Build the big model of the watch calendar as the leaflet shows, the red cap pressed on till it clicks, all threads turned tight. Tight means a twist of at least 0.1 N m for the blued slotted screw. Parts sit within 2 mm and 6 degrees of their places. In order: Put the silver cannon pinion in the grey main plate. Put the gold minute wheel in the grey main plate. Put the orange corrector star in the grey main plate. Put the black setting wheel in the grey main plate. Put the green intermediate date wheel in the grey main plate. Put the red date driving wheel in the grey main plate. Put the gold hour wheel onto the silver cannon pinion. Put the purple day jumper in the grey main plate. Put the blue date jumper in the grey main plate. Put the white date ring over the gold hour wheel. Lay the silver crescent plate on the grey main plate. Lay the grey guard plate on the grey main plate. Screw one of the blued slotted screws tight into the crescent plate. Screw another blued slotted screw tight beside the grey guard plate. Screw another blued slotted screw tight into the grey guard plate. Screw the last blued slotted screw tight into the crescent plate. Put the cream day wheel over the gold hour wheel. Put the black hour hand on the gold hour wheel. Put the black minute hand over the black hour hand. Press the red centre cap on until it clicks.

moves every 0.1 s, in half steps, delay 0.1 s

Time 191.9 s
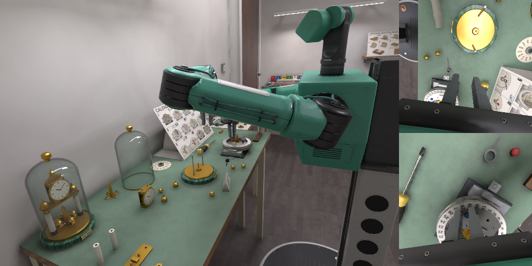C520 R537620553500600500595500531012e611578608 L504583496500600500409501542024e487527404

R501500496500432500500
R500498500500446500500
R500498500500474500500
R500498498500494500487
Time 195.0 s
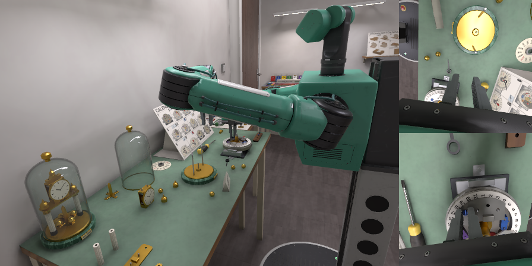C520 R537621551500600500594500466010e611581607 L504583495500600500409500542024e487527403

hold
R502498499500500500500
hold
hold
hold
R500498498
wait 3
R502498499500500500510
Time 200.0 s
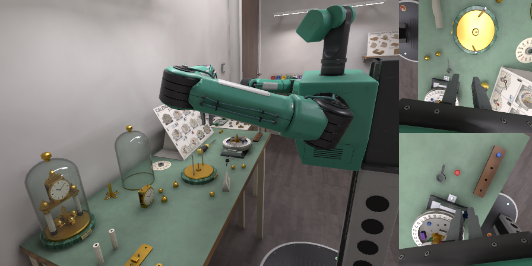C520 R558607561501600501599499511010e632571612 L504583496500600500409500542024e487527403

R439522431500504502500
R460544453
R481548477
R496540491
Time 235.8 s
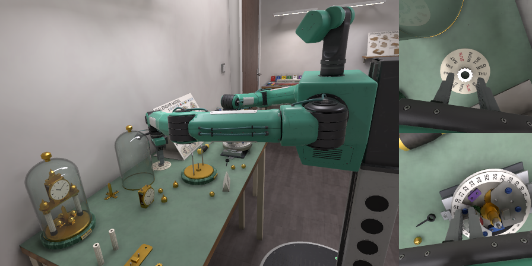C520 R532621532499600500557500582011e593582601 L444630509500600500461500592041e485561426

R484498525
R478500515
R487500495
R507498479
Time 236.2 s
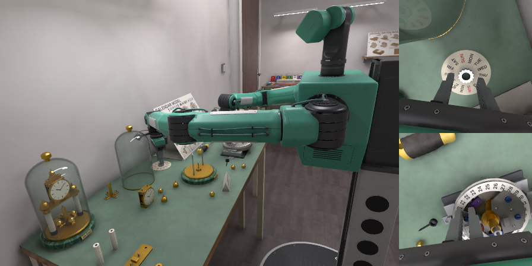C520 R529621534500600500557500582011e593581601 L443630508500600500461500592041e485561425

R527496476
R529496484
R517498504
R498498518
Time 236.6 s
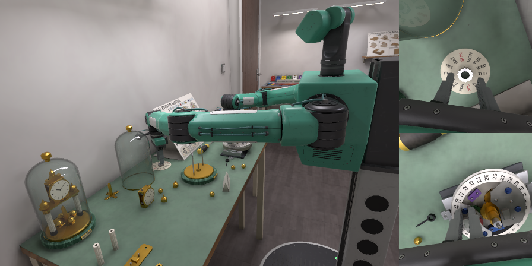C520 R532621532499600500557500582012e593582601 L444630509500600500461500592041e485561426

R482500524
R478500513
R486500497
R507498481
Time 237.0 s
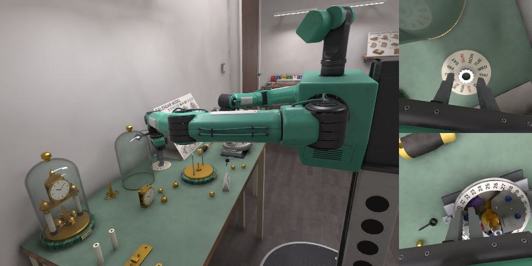C520 R529621534500600500557500582011e593581601 L443630508500600500461500592041e485561425

R525498475
R529498484
R517496504
R498498518
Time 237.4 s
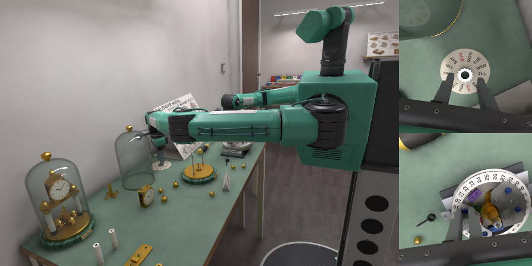C520 R532621532499600500557500582011e593582601 L444630509500600500461500592041e485561426

R484498525
R477498517
R484500496
R507500481
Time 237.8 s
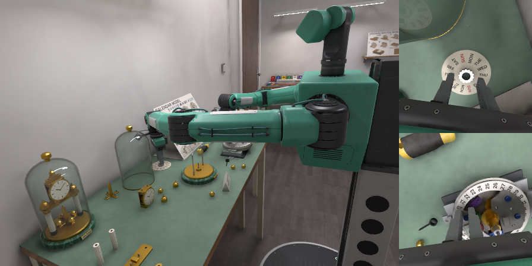C520 R529621534500600500557500582011e593581601 L443630508500600500461500592041e485561425

R527498476
R531496485
R517496504
R498498518
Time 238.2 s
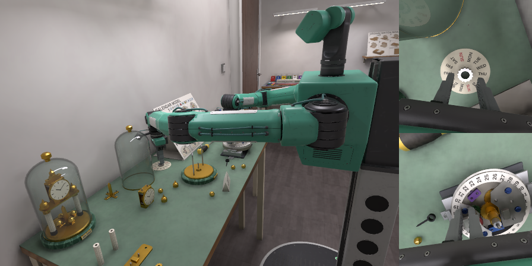C520 R532621532499600500557500582012e593582601 L444630509500600500461500592041e485561426

R482500524
R478500513
R486500497
R507498489
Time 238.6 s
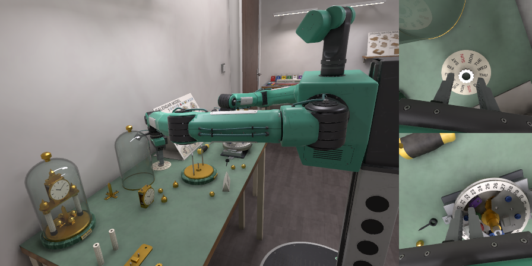C520 R529621534500600500557500582011e593582601 L444630508500600500461500592041e485561425

R522498487
R521498489
hold
R504498499
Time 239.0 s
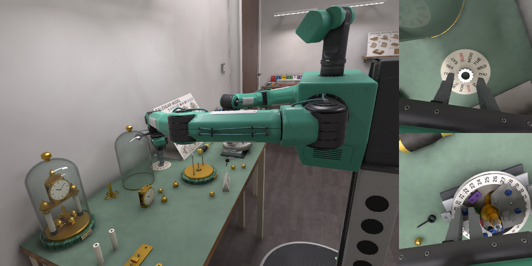C520 R531621532500600500557500582011e593582601 L444630508500600500461500592041e485561425

hold
R502498499
R502498492
R505498487
R509498496
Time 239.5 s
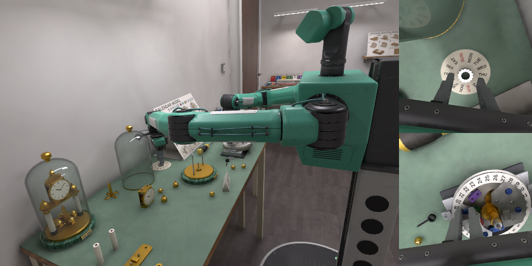C520 R532621532500600500557500582012e593582601 L444630509500600500461500592041e485561425

R510498509
R498498518
R484498525
R476500515
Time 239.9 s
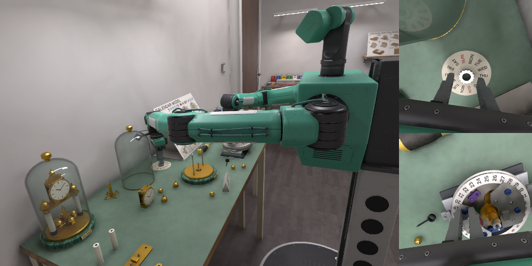C520 R531621533500600500557501582013e594582601 L443630508500600500461500592041e485561425

R486500497
R507498481
R527496476
R531496485
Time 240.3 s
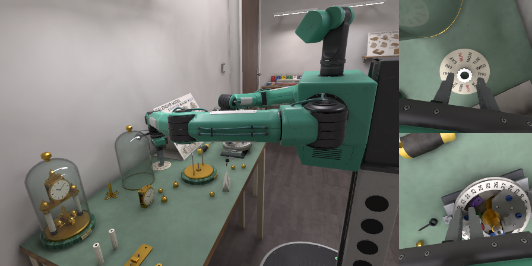C520 R530621533500600500557500582012e592582600 L444631509500600500461500592041e485561426

R518498502
R498498518
R482500524
R478500513
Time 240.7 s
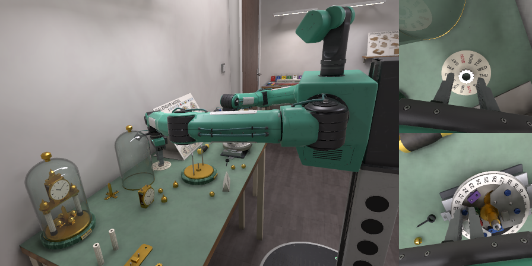C520 R531621533499600500557501582013e594582601 L443630508500600500461500592041e485561425

R487500493
R507498479
R527498476
R529498484
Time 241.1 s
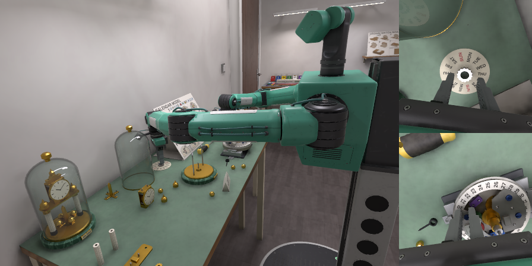C520 R530621533500600500557500582012e592582600 L444631509500600500461500592041e485561426

R517498504
R498498518
R484498525
R478500515
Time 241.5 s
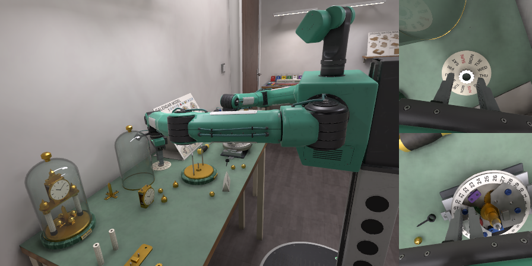C520 R531621533500600500557500582013e594582601 L443630508500600500461500592041e485561425

R487500495
R507498479
R525496475
R531496485
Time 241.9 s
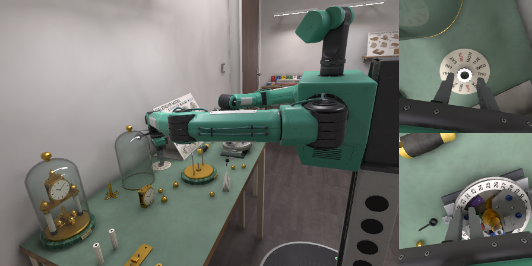C520 R531621532500600501557500582012e592582600 L444631509500600500461500592041e485561426

R517498504
R498498518
R482500522
R479500511
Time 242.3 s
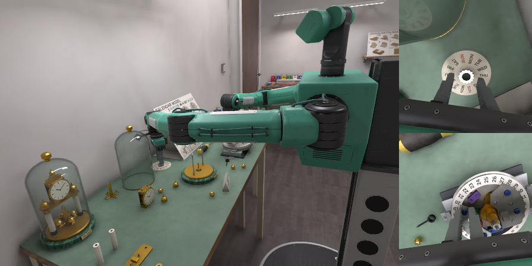C520 R530621534500600500557501583012e594582601 L443630508500600500461500592041e485561425

R487500495
R505498489
R518498492500494500500
R516498492500470500500
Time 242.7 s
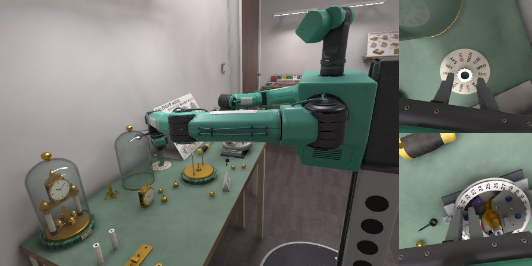C520 R530621533500600500555500583012e593582601 L444631509500600500461500592041e485561426

R507500496500446500500
R501500496500434500500
R501500496500436500500
R501500496500460500500
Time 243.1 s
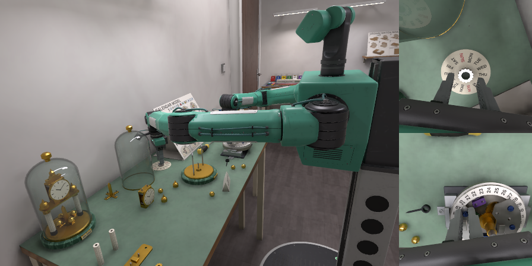C520 R531621533500600500520500598011e593581601 L444630508500600500461500592041e485561425

R502500499500486500489
hold
R502498499500500500500
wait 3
R500498498500518500500
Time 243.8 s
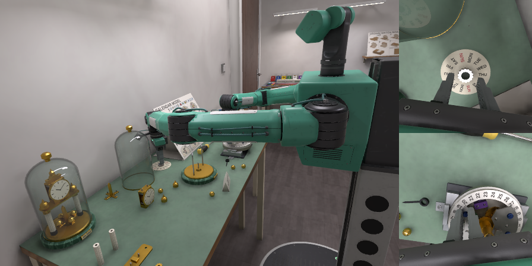C520 R531621532500600500508500600010e593580601 L444630509500600500461500592041e485561425

R500498500500534498500
R500498500500540498500
R500498500502540500500
R502498500502540500500
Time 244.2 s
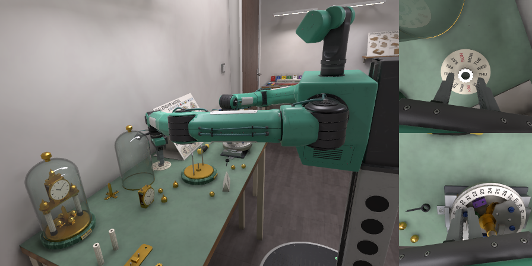C520 R531621533501600500528500596010e592581601 L444630508500600500461500592041e485561425

R502498500500540500500
R502498500500538500500
R502498500502538500500
R502498500502530500500
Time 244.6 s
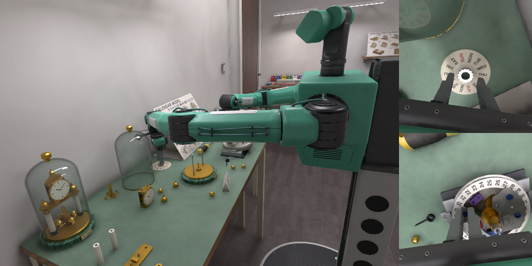C520 R531621533501600500554500584010e593582601 L444630508500600500461500592041e485561425

R502498500500518500500
R502498500500514500500
R502498500500514500500
R502498500500514500500
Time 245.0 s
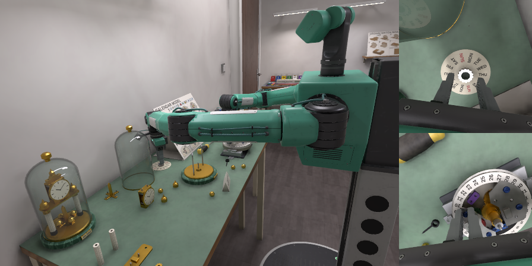C520 R531621533500600500568500573010e593583601 L444630508500600500461500592041e485561425

R502498500500514500500
R504498499502524500500e498496500
R504498499502534500500
R504498501500538500500
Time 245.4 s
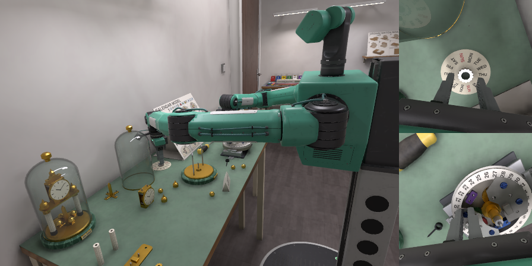C520 R531621533500600500577500563010e593583601 L444630509500600500461500592041e485561425

R504498501500536500500
R502498499500500500500
hold
hold
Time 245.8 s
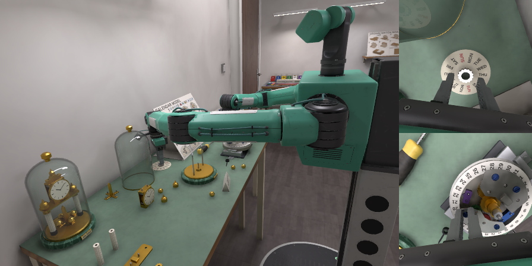C520 R531621533500600500587500549010e594583601 L443630508500600500461500592041e485561425

hold
hold
R502498499500500500510
R502498499500500500503
hold
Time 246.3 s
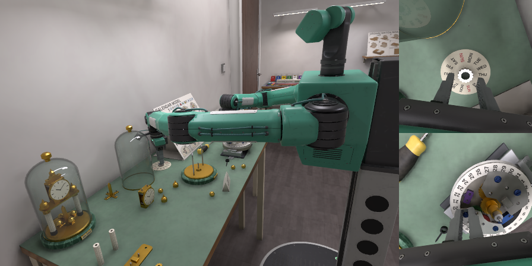C520 R531621533499600499586501552018e593583601 L444630509500600500461500592041e485561425

hold
hold
R500498498500478500500
R500498498502444500500
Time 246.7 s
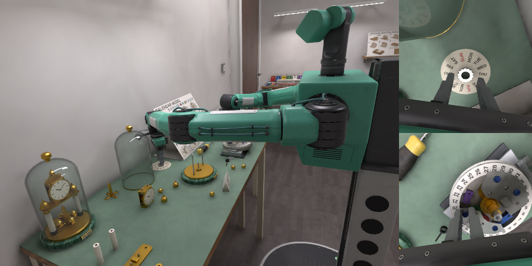C520 R531621533500600499586501552013e594583601 L444630509500600500461500592041e485561425

R499498496502422500500
R499498496500416500500
R499500498500416500500
R501498496500418500500
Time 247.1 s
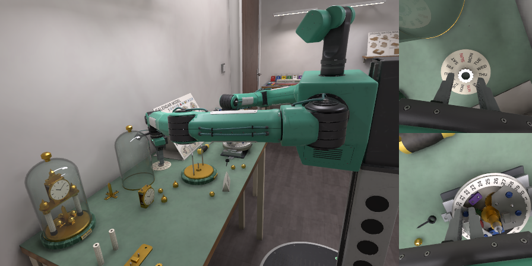C520 R531621533500600500549500587013e593581601 L444630508500600500461500592041e485561425

R501498496500438500500
R501498496502472500488
hold
R502498499500500500500
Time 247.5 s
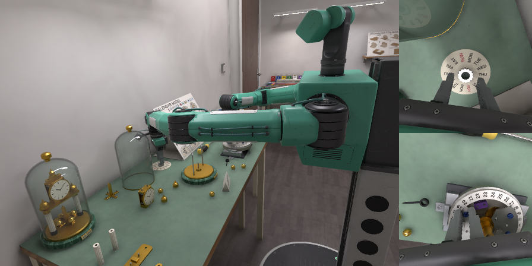C520 R530621532500600500508500600010e592580601 L444630509500600500461500592041e485561425

hold
hold
R502498499500516500500
R502498499500542500500
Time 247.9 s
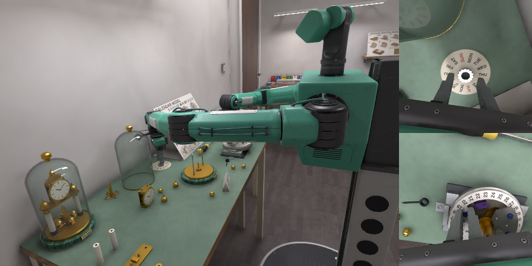C520 R530621532500600500509500600010e592580601 L444630509500600500461500592041e485561425

R502498500500558500500
R502498500500560500500
R502498500500560500500
R502498500500562500500
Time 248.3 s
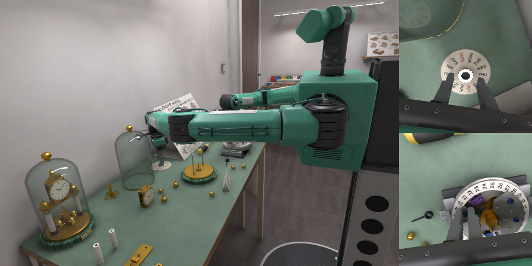C520 R531621533500600500548500588010e593581601 L444630508500600500461500592041e485561425

R502498500500562500500
R504498501502562500500
R504498501502562500500
R504498501500560500500
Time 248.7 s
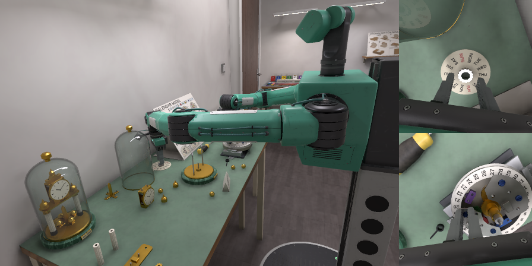C520 R531621533500600500582500557010e593583601 L443630508500600500461500592041e485561425

R504498501500544500500
R504498499500522500500
hold
hold
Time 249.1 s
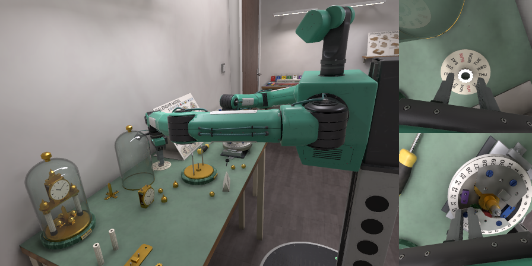C520 R531621533500600500594500533009e594584601 L443630509500600500461500592041e485561425

R504498499500500498510
R504498499500498498503
R504494499 L502500499
R502476499 L502508499
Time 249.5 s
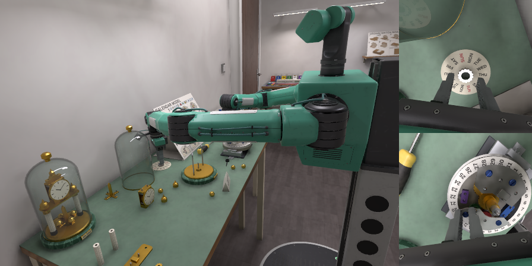C520 R531621533500600500594500534013e593584601 L444631509500600500461500592041e485561425

R503454503e492460506 L502516499500502500500
R510438517e508438518 L503518497
R519434540e531442526 L503516497
R535444568e564464532 L502510499
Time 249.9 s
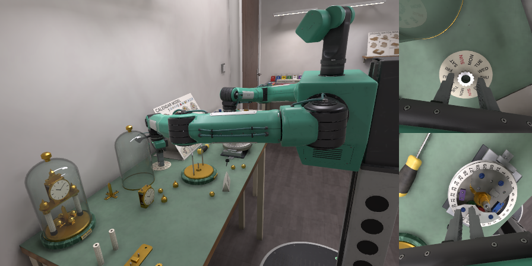C520 R533611536500600500594500534012e594576603 L444634508500600500462500592041e485562426

R547456594e594472538
R554470608e611476536
R555478610e615480528 L502498499500500500460
R555482610e613484520
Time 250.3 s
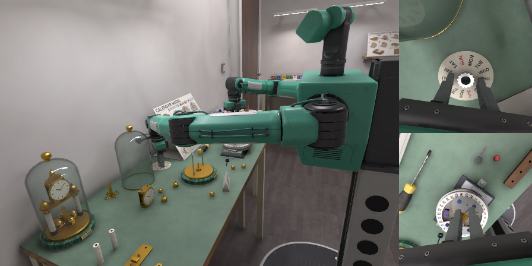C520 R543603557500600499594500534012e613569610 L444635509500600500462500592041e485563426

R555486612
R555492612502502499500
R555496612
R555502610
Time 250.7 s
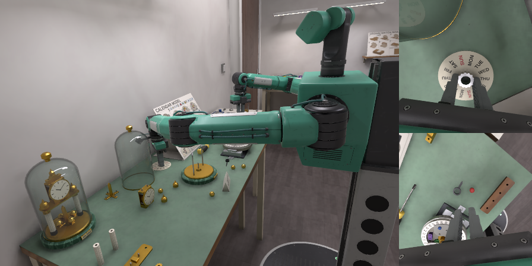C520 R554600582500600500594500533012e638565613 L444635509500600500462500592026e485564426

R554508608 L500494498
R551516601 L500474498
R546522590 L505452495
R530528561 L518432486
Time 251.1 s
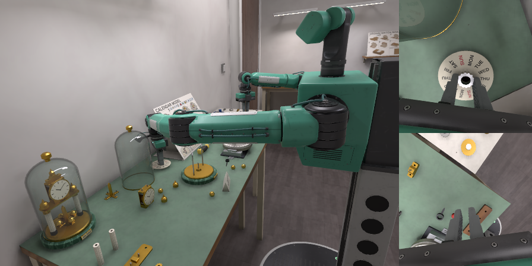C520 R567604608500600499594500533012e659562610 L444630509500600500462500593026e485561425

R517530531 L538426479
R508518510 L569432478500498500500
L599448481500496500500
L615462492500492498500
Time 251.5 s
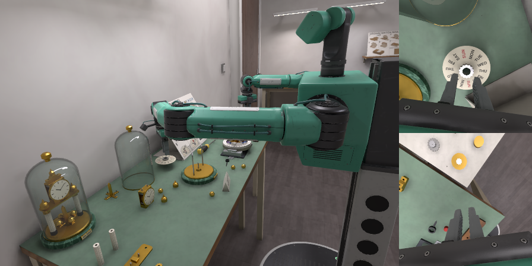C520 R569609613500600500594500533012e662562609 L455618505499600500461500592019e483554417

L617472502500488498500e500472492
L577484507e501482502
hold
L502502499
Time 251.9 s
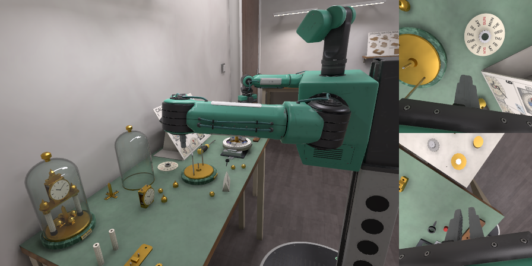C520 R569609613500600500594500533012e662561609 L474613506499600500456499590000e483548412

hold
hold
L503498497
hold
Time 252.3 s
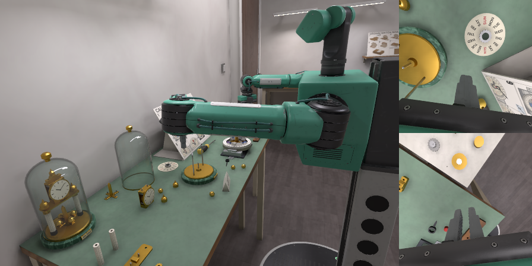C520 R569609612500600500594500533012e662561610 L474613506500600500456500590000e483548412

hold
L484492496500502498540
L464488495501504496540
L439508495504508493533
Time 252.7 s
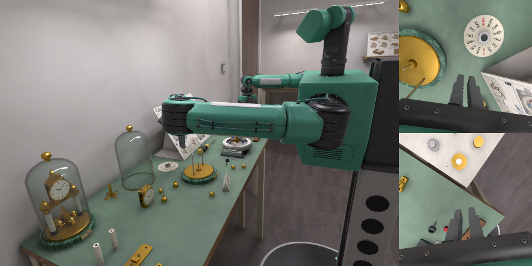C520 R569609613500600500594500533012e662561610 L471612505501600500457500590019e483548412

L425536496504510491500
L427562496505512489500
L443572496504512491500
L468564496503508495500
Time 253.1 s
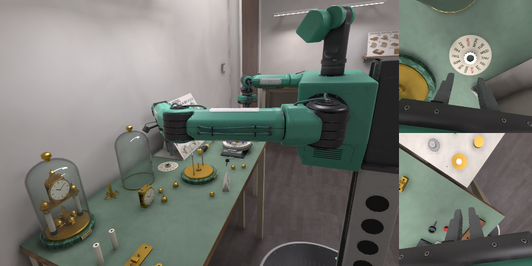C520 R569609613500600500594500533012e662561610 L455624505510599503465501594041e483558416

L486546497503506497500
L499524498
hold
L500498498
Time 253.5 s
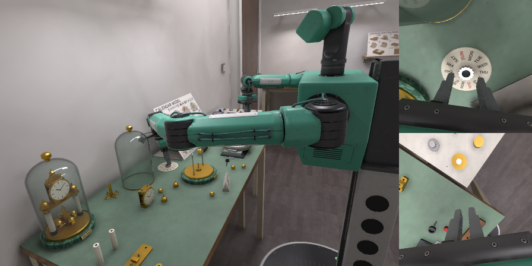C520 R569609612500600500594500533012e662561609 L453630505512599504468500595041e483562417

hold
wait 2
R500486494500510500526 L502506499
R496476491502522500500 L501516496
R491476485502538500500 L501520496
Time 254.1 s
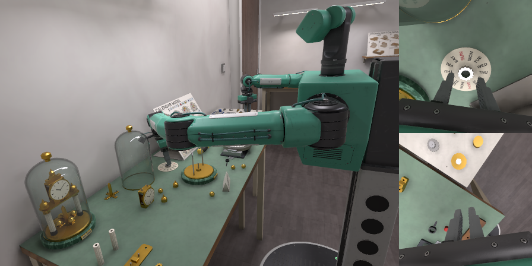C520 R569608612500600500595500530021e662561610 L453631505511599504468500595041e483562417

R487482478502554500500 L501518496
R484488471502562500500 L500512498
R483492469504566501500 L500504498
R481496469504568501500
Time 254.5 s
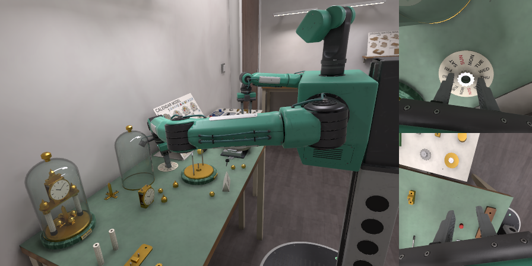C520 R566604608500600501600500494038e659562610 L453635505511599504468500595041e484565418

R483500469502568500500 L503498497500500500460
R483504467502568499500
R483506467502568499500
R483508469502568499500
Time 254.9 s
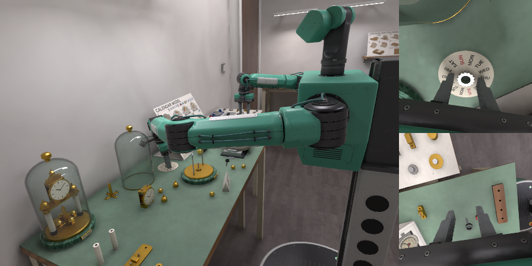C520 R562604602502600503584500446038e653564611 L453635505511599504468500595041e484565418

R482508471502568499500e468508504 L500498498
R483508469502568499500e468506504
R483510469500568498500e466506504 L501496496
R485512469500568498500 L501478496
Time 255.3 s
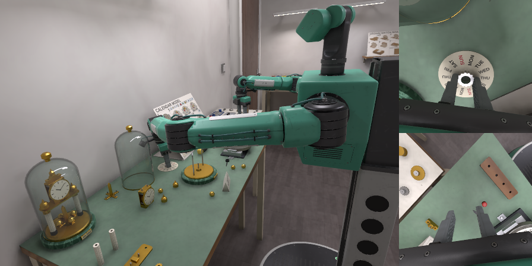C520 R558607595505600502541500409038e645566613 L453635505511599504468500595026e484565418

R485512469500568498500 L501456494
R485514469500568498500 L512432493502494500500
R484516471500568498500e481508501 L526414494502490500500e496452483
R486516472500568498500e471510499 L551410502500488500500
